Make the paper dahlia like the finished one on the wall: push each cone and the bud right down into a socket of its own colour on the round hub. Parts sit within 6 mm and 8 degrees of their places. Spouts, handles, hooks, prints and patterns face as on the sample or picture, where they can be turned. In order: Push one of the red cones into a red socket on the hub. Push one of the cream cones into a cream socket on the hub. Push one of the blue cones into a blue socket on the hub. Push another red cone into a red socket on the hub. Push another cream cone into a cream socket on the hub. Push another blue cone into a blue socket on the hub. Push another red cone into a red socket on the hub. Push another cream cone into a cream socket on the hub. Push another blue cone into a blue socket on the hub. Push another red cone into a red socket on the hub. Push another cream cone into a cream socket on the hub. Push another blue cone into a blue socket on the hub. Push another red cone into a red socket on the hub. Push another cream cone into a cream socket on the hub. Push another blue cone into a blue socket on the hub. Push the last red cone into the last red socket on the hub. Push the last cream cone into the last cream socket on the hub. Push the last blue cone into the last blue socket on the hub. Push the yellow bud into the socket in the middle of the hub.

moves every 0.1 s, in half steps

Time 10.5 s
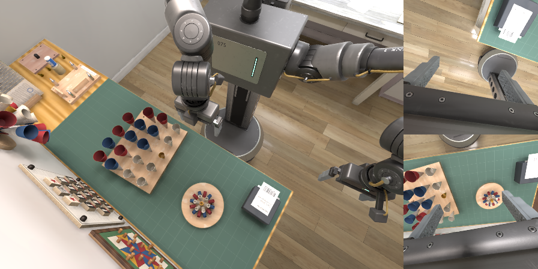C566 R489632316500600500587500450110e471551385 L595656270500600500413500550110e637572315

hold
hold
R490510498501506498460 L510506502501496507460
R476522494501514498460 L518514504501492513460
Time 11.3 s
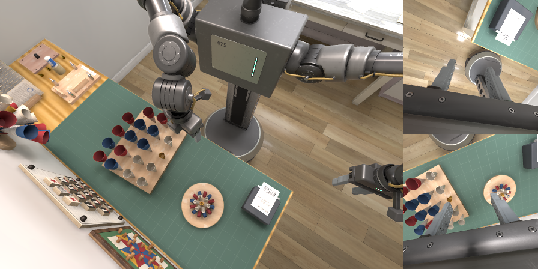C566 R477642313504600502573499431064e461556380 L602663271479598501410481540048e655588319

R418556488505544493460e427540472 L507540505506490535473e559580524
R414554491504546495460e423544475 L494536504508492536500
R414552493505548498465e422548479 L480536502508496536500
R413550495505548498500e423552482 L468536499508498536500
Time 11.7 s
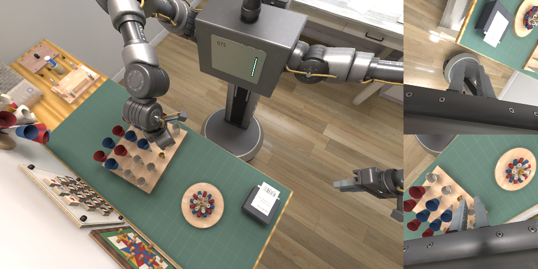C566 R458655311509600504544499410006e444565374 L601671272453588504417454533021e666608323

R412548497504548500500e422558488 L451532496508502536500
R410546502504546502500e427558492 L434528495509506534500
R406544505506548502500e432556496 L417524496508510532500e481620454
R405542507506548502500e437556499 L399520495508514532500e462640442
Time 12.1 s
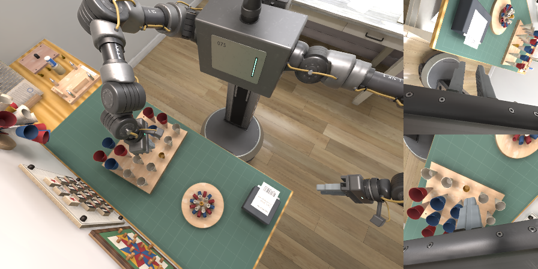C566 R438665311510599504509503400000e427578373 L587678271432572512434432532021e666629317

R409544508503546503500e443552506 L391514496508516527500e445610437
R410544511502546505500e446550509 L389506500506518522500e439568439
R408544516501544507500e450550509 L388500506503520519500e438544442
R409546519501542507500 L390498507500520515500e434528441
